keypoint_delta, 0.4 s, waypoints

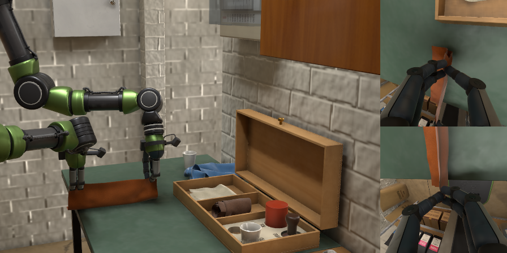R -338 498 1388, -12 94 31, 34 33 -88, 0, tips 0 -8 144, 12 3 146, -12 1 146. L -121 498 1472, -11 95 28, 34 30 -89, 0, tips 0 9 145, 12 -2 145, -12 -1 146. Base. Camera 586, 0 23 97, 100 0 0

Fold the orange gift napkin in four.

R517537457490486526489490528t500521488i500483491m500483490 L516536457491492527491488526t500477487i500516491m500519489 B500500500
